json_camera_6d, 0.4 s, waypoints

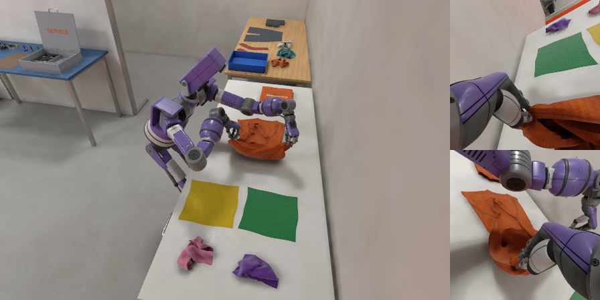R 42 -82 1584, -2 76 65, 90 -27 34, 0, tips 15 41 124, 22 51 126, 3 50 125, -13 47 122. L 370 -39 1543, -2 75 66, -29 -63 72, 0, tips 14 -34 124, 21 -50 126, 2 -49 127, -13 -48 123. Base. Camera 1956, 2 -75 -66
{"right": {"position": [0.042, -0.082, 1.584], "rotation": [-0.428, -0.597, 0.679, 0.903, -0.266, 0.336], "gripper": 0.000, "thumb": [0.015, 0.041, 0.124], "index": [0.022, 0.051, 0.126], "middle": [0.003, 0.050, 0.125], "ring": [-0.013, 0.047, 0.122]}, "left": {"position": [0.370, -0.039, 1.543], "rotation": [-0.958, 0.177, -0.225, -0.286, -0.633, 0.719], "gripper": 0.000, "thumb": [0.014, -0.034, 0.124], "index": [0.021, -0.050, 0.126], "middle": [0.002, -0.049, 0.127], "ring": [-0.013, -0.048, 0.123]}, "base": [0.000, 0.000, 0.000]}

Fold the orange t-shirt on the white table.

{"right": {"position": [0.042, -0.083, 1.585], "rotation": [-0.428, -0.597, 0.679, 0.904, -0.266, 0.336], "gripper": 0.000, "thumb": [0.020, 0.076, 0.105], "index": [0.019, 0.028, 0.114], "middle": [0.005, 0.041, 0.119], "ring": [-0.013, 0.047, 0.122]}, "left": {"position": [0.370, -0.039, 1.543], "rotation": [-0.958, 0.178, -0.226, -0.287, -0.633, 0.719], "gripper": 0.000, "thumb": [0.020, -0.073, 0.105], "index": [0.018, -0.027, 0.113], "middle": [0.006, -0.036, 0.119], "ring": [-0.012, -0.046, 0.122]}, "base": [0.012, -0.043, 0.001]}
